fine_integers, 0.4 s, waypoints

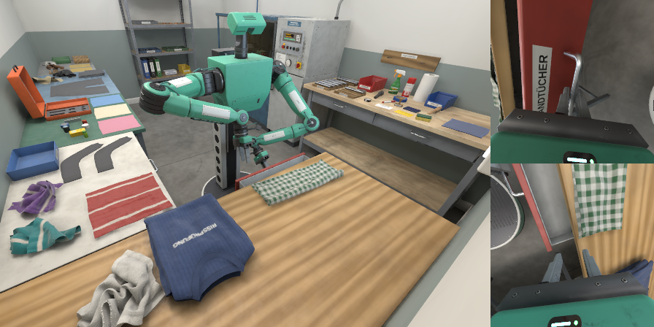R 448 -232 938, 34 -3 -94, 94 -6 34, 41. L 370 3 716, 77 1 -64, -64 0 -77, 12. Base. Camera 1184 -765 1555, -66 48 -58, 57 82 3
44790,-23196,93772,20916,19579,3428,4107,36980,337,71566,-17039,16881,-7911,1183,0,0,0

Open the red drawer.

44727,-23185,93806,20908,19574,3426,4107,27717,399,71522,-17100,16988,-7832,6,-1,0,0
